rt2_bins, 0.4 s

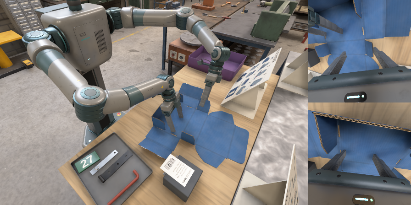R 675 -9 18, 33 2 -94, -7 100 0, 100. L 750 160 89, 2 -31 -95, -7 95 -31, 101. Base. Camera 866 -519 694, -40 59 -70, 83 55 -1

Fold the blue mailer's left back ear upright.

0 128 128 128 128 128 128 56 130 96 125 110 127 127 56 128 128 128
